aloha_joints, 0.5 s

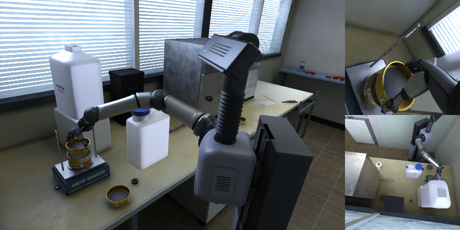R joints 110 29 52 63 -94 -48 57, 690 -192 195, 3 -1 -100, 96 -27 3, 81, tips 13 -18 99, 18 94 101, 3 94 103, -10 92 102. Torso joints 740. Base. Camera 130 603 769, 13 -90 -41, -98 -17 5
[1.917, 0.499, 0.914, 1.106, -1.644, -0.845, 0.998, 1.00, 0.013, -0.018, 0.099, 0.018, 0.094, 0.101, 0.003, 0.094, 0.103, -0.010, 0.092, 0.102, 0.740, 0.000, 0.000, 0.000]

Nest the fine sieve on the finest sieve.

[1.888, 0.504, 0.921, 1.108, -1.684, -0.816, 1.030, 1.00, 0.010, -0.008, 0.103, 0.017, 0.083, 0.105, 0.004, 0.087, 0.104, -0.010, 0.086, 0.103, 0.739, 0.000, 0.000, 0.000]
